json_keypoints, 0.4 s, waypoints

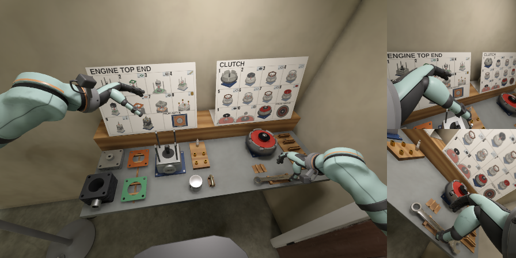R 334 -405 941, -3 0 -100, 100 -1 -3, 60, tips 13 3 104, 20 76 105, 5 76 105. L 479 88 1195, 6 -78 -62, -100 -4 -4, 81, tips 13 10 103, 18 -89 104, 3 -89 105. Base. Camera 104 -13 1447, 69 -11 -71, -14 -99 1
{"right": {"points": [337.7, -405.5, 1061.0, 293.9, -405.1, 942.3, 373.9, -405.6, 939.8], "thumb": [12.9, 3.0, 104.1], "index": [19.8, 75.6, 105.3], "middle": [5.2, 75.7, 105.1]}, "left": {"points": [472.0, 180.9, 1270.1, 428.7, 85.6, 1192.9, 529.1, 89.4, 1197.4], "thumb": [12.7, 10.3, 103.3], "index": [17.8, -89.0, 104.3], "middle": [3.4, -89.5, 105.3]}, "base": [0.0, 0.0, 0.000]}

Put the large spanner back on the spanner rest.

{"done": true}
